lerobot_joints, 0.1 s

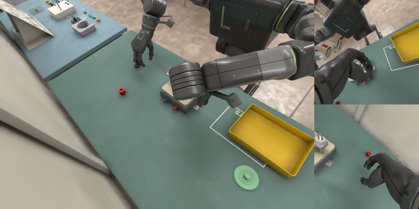R joints 133 59 -113 128 -109 71 -106, 471 -214 99, 0 0 -100, 100 -1 0, 35, tips 15 22 124, 24 72 126, 6 72 125, -10 40 66, -21 40 58. L joints 122 18 -112 59 -34 111 55, 507 129 141, 0 -1 -100, 97 23 -1, 22, tips 15 -29 124, 24 -66 125, 6 -64 125, -10 -43 56, -22 -42 51. Torso joints 176. Base. Camera 795 287 606, -31 -47 -83, -71 69 -13
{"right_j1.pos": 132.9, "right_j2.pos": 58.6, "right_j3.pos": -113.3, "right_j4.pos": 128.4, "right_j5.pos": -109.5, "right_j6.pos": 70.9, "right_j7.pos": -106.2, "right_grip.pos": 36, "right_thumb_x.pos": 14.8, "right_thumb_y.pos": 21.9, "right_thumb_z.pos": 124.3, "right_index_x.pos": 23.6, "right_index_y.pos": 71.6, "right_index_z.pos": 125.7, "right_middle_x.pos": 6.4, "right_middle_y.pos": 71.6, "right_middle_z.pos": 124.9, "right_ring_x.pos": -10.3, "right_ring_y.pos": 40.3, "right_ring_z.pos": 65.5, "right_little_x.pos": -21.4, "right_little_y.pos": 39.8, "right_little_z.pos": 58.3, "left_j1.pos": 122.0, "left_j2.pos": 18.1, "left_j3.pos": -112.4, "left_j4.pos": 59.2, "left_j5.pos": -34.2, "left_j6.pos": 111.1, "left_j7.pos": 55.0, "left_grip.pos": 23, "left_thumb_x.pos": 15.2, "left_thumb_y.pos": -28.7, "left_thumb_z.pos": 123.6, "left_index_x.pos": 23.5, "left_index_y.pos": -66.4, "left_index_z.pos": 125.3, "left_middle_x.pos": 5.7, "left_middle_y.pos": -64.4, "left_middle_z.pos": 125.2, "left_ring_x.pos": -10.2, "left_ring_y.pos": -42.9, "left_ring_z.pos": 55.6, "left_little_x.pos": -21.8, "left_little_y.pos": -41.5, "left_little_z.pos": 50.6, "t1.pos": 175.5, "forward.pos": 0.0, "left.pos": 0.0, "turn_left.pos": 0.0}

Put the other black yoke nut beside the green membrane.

{"right_j1.pos": 133.6, "right_j2.pos": 51.5, "right_j3.pos": -110.9, "right_j4.pos": 127.2, "right_j5.pos": -106.6, "right_j6.pos": 72.9, "right_j7.pos": -101.0, "right_grip.pos": 36, "right_thumb_x.pos": 14.7, "right_thumb_y.pos": 21.9, "right_thumb_z.pos": 124.2, "right_index_x.pos": 23.2, "right_index_y.pos": 72.2, "right_index_z.pos": 125.7, "right_middle_x.pos": 6.3, "right_middle_y.pos": 71.7, "right_middle_z.pos": 124.8, "right_ring_x.pos": -10.4, "right_ring_y.pos": 39.9, "right_ring_z.pos": 66.0, "right_little_x.pos": -21.4, "right_little_y.pos": 38.8, "right_little_z.pos": 59.3, "left_j1.pos": 125.5, "left_j2.pos": 12.0, "left_j3.pos": -124.0, "left_j4.pos": 56.8, "left_j5.pos": -35.8, "left_j6.pos": 115.2, "left_j7.pos": 30.2, "left_grip.pos": 7, "left_thumb_x.pos": 17.4, "left_thumb_y.pos": -47.4, "left_thumb_z.pos": 117.7, "left_index_x.pos": 21.8, "left_index_y.pos": -54.4, "left_index_z.pos": 122.0, "left_middle_x.pos": 5.7, "left_middle_y.pos": -57.6, "left_middle_z.pos": 122.9, "left_ring_x.pos": -10.6, "left_ring_y.pos": -42.4, "left_ring_z.pos": 56.0, "left_little_x.pos": -21.4, "left_little_y.pos": -41.5, "left_little_z.pos": 50.7, "t1.pos": 176.4, "forward.pos": -0.1, "left.pos": 0.0, "turn_left.pos": 0.0}
